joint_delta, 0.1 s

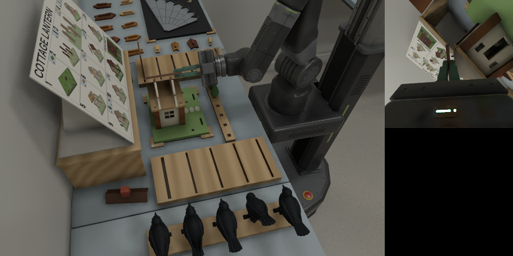R joints -21 20 133 30 -60 115, 480 -3 149, 99 -9 -9, -2 63 -78, 4. Torso joints 326. Base. Camera 569 724 763, -11 -62 -77, -98 20 -2

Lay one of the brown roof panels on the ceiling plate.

R487508496524488486496 B500500500
